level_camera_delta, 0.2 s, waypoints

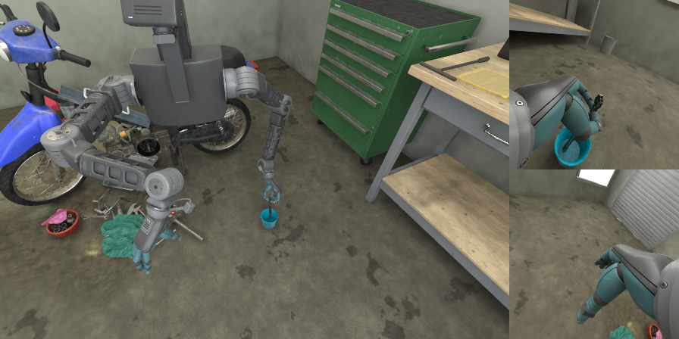R -262 686 338, 10 100 1, -63 7 -78, 96, tips 15 -12 123, 21 106 124, 4 106 125, -13 107 122. L 80 1139 853, -36 61 -70, -90 -3 44, 0, tips 19 -35 106, 19 -55 108, 7 -45 63, -10 -43 56. Base. Camera 1370, 0 72 70, 100 0 0

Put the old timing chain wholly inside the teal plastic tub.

R500500500 L502530502501496500499t501495498i501506497m500500500r500500500 B500500500
